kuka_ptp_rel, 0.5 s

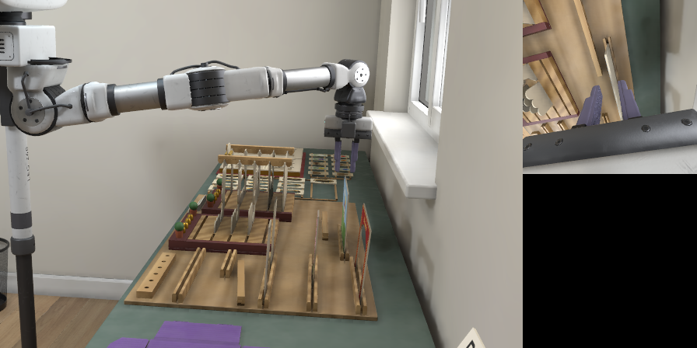R joints 2 100 -96 37 -79 95 -55, 909 199 190, -1 0 -100, 100 -1 -1, 25. Torso joints 605. Base. Camera 816 -1447 526, -6 97 -22, 100 7 3

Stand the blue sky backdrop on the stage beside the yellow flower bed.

PTP_REL {A1 -0.25, A2 -0.85, A3 -0.30, A4 -0.35, A5 -0.29, A6 -0.78, A7 -0.15}
